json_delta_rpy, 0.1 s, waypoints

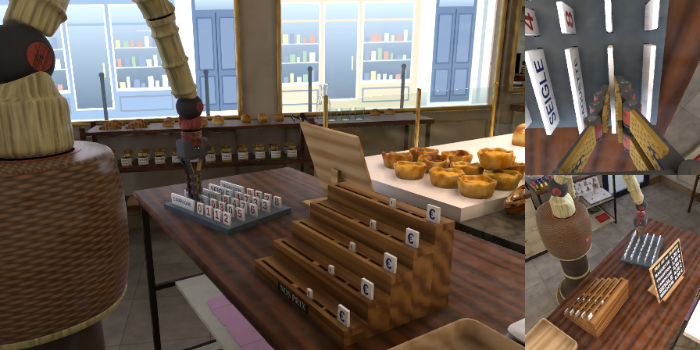R 520 245 52, 1 0 -100, -99 -13 -1, 5. Base. Camera -116 -1021 473, 56 79 -25, 81 -58 -2

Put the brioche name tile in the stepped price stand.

{"arm": {"position": {"x": 0.0, "y": 0.0, "z": 15.0}, "rotation": {"roll": 0.1, "pitch": -0.1, "yaw": -0.5}, "grip": 0.00}, "base": {"forward": 0.5, "left": -0.5, "turn_left": 0.0}}
